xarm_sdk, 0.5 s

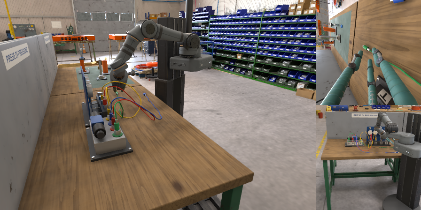R -231 -408 66, -61 48 -63, 79 47 -41, 36. Base. Camera 718 -1232 432, -57 74 -36, 80 61 -1
arm.set_servo_cartesian([-230.7, -407.6, 65.9, -147.4, -41.2, 97.8])
arm.set_gripper_position(238)
base.move(0.0, 0.0, 0.0)

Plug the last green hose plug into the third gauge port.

arm.set_servo_cartesian([-232.0, -406.3, 48.9, -144.8, -44.9, 97.3])
